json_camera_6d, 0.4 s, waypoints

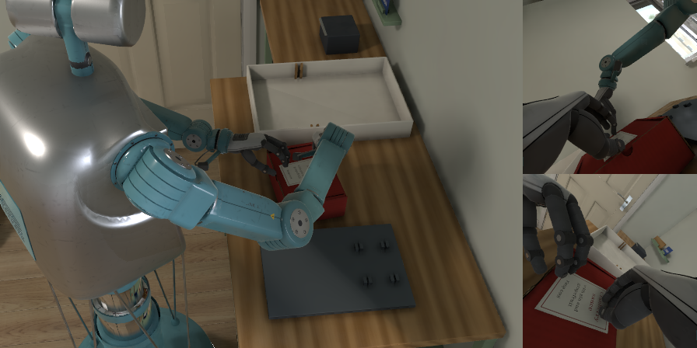R 149 -25 1619, -1 66 75, -1 -75 66, 7, tips 16 37 122, 21 59 124, 4 59 124. L 42 -19 1590, 72 64 27, -67 51 54, 31, tips 15 -24 125, 21 -70 125, 4 -70 125. Base. Camera 2049, 1 -68 -73
{"right": {"position": [0.149, -0.025, 1.619], "rotation": [-1.000, -0.001, -0.012, -0.007, -0.754, 0.657], "gripper": 0.007, "thumb": [0.016, 0.037, 0.122], "index": [0.021, 0.059, 0.124], "middle": [0.004, 0.059, 0.124]}, "left": {"position": [0.042, -0.019, 1.590], "rotation": [-0.205, 0.568, -0.797, -0.668, 0.514, 0.538], "gripper": 0.031, "thumb": [0.015, -0.024, 0.125], "index": [0.021, -0.070, 0.125], "middle": [0.004, -0.070, 0.125]}, "base": [0.000, 0.000, 0.000]}

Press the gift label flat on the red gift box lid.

{"right": {"position": [0.130, -0.033, 1.604], "rotation": [-1.000, 0.001, -0.021, -0.014, -0.757, 0.654], "gripper": 0.015, "thumb": [0.015, 0.031, 0.124], "index": [0.021, 0.062, 0.125], "middle": [0.004, 0.062, 0.125]}, "left": {"position": [-0.009, -0.063, 1.570], "rotation": [-0.205, 0.568, -0.797, -0.667, 0.515, 0.539], "gripper": 0.043, "thumb": [0.015, -0.018, 0.125], "index": [0.021, -0.076, 0.125], "middle": [0.004, -0.076, 0.125]}, "base": [0.000, 0.000, 0.000]}
